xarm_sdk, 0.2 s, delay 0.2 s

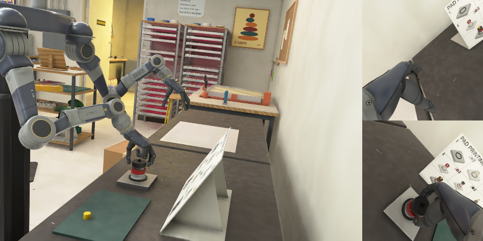R 465 55 829, 0 -1 -100, 95 31 -1, 62, tips 15 8 125, 24 85 126, 6 85 126, -10 40 65, -22 39 59. L 482 437 1004, 0 0 -100, -100 0 0, 96, tips 15 12 123, 21 -106 124, 4 -106 125, -13 -107 122, -28 -104 102. Base. Camera 911 -1114 1286, -24 95 -21, 96 26 11
right.set_servo_cartesian([464.9, 55.3, 829.1, -179.7, 0.3, 107.9])
right.set_gripper_position(553)
right.move_thumb(15.0, 7.9, 124.6)
right.move_index(24.2, 85.5, 125.6)
right.move_middle(6.4, 85.1, 125.5)
right.move_ring(-10.0, 40.5, 65.5)
right.move_little(-21.8, 39.3, 58.9)
left.set_servo_cartesian([482.1, 436.6, 1003.6, 179.9, -0.1, -90.0])
left.set_gripper_position(850)
left.move_thumb(15.0, 12.0, 123.1)
left.move_index(21.1, -105.7, 124.2)
left.move_middle(4.0, -106.2, 125.3)
left.move_ring(-12.5, -106.9, 121.5)
left.move_little(-28.1, -104.4, 102.2)
base.move(0.0, 0.0, 0.0)

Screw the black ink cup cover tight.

right.set_servo_cartesian([465.4, 54.8, 828.6, -179.5, -0.2, 153.3])
right.set_gripper_position(557)
right.move_thumb(15.0, 8.0, 124.6)
right.move_index(24.2, 85.7, 125.6)
right.move_middle(6.5, 85.3, 125.6)
right.move_ring(-10.1, 40.2, 65.3)
right.move_little(-21.5, 39.5, 59.2)
left.set_servo_cartesian([482.0, 436.8, 1003.1, 179.8, 0.0, -90.0])
